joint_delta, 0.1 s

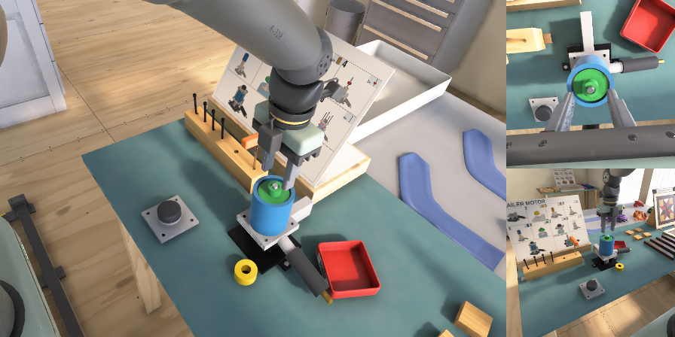R joints 33 29 34 104 -20 53 10, 535 -56 1032, 0 0 -100, 0 -100 0, 44. Torso joints 574. Camera 200 -342 1474, 49 51 -71, 78 -62 9

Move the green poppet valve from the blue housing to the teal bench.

R493513491508491480507500
